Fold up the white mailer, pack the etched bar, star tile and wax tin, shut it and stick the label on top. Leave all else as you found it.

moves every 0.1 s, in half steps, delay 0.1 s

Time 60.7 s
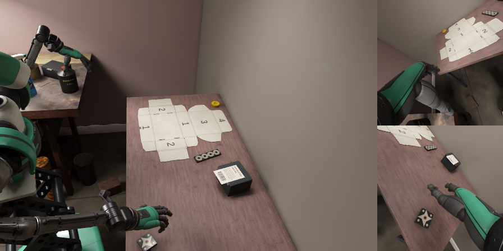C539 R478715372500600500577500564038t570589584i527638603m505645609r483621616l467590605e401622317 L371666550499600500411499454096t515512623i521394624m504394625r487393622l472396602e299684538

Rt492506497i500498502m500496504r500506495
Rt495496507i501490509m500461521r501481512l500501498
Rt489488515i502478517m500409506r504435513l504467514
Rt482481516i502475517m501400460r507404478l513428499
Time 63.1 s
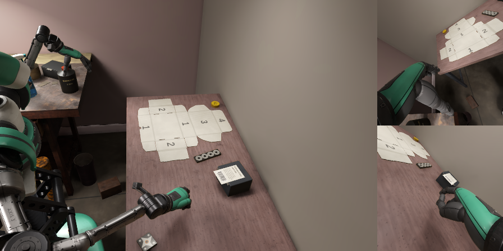C539 R506722402516597517568477570000t533578594i529610621m505540564r490538559l478538555e419663322 L371666550499600500411499454096t515512623i521394624m504394625r487393622l472396602e299684538

R547504611509496491500
R538502616507496492500
R531498620505498493500
R522496620506498494500
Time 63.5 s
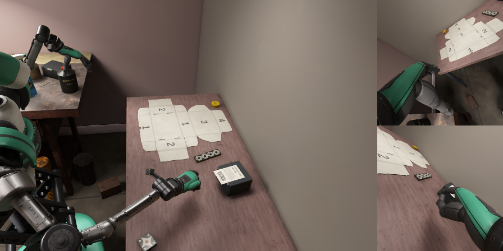C539 R516723425520595523564469570000t533578594i529610621m505540564r490538559l478538555e429679338 L371666550499600501411499454096t515512623i521394624m504394625r487393622l472396602e299684538

R515492615504496495500e526540590
R507492610504496495500e521534589
R502490601503496496500e517526582
R497488590e512516573
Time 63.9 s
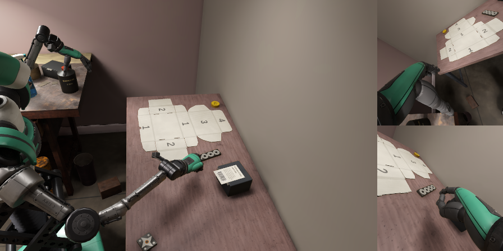C539 R519722449522594527561465571000t533578594i529610621m505540564r490538559l478538555e435687357 L371666550499600500411499454096t515512623i521394624m504394625r487393622l472396602e299684538

R494490576501498497500e508512561
R493490563501498497500e504506550
R494492544e504504537
R496494530
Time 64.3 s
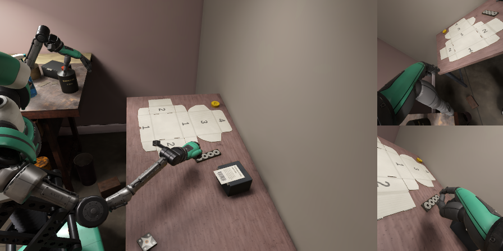C539 R518720464523594527560465572000t533578594i529610621m505540564r490538559l478538555e437689370 L371666550499600500411499454096t515512623i521394624m504394625r487393622l472396602e299684538

R498498513
R497498504500498500500
R499498498
hold
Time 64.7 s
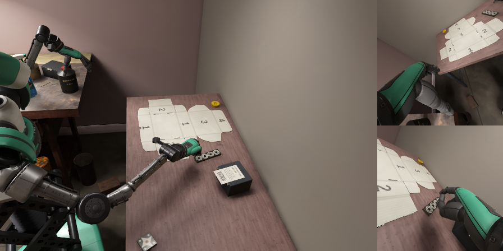C539 R517720466522593527559465572000t533578594i529610621m505540564r490538559l478538555e437689373 L371666550499600500411499454096t515512623i521394624m504394625r487393622l472396602e299684538

hold
R503508496
R506520490
R509534488
R511544492502502499500
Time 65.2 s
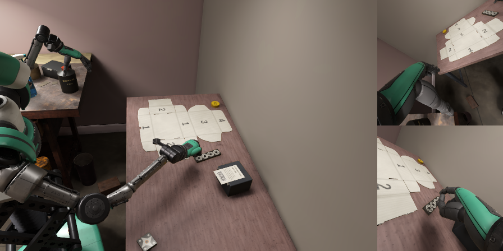C539 R518721466522593527559465572000t533578594i529610621m505540564r490538559l478538555e437690373 L371666550499600500411499454096t515512623i521394624m504394625r487393622l472396602e299684538

R512552501
R511552508
R509548513
R509546513
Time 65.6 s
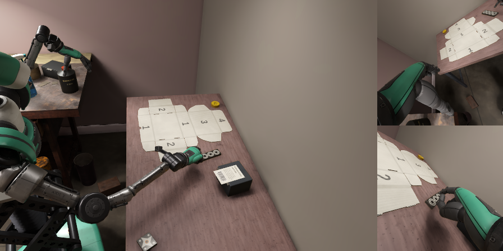C539 R520731465523593528560464572000t533578594i529610621m505540564r490538559l478538555e436692376 L371666550499600500411499454096t515512623i521394624m504394625r487393622l472396602e299684538

R508538511
R507528508
R505516504
R501508502
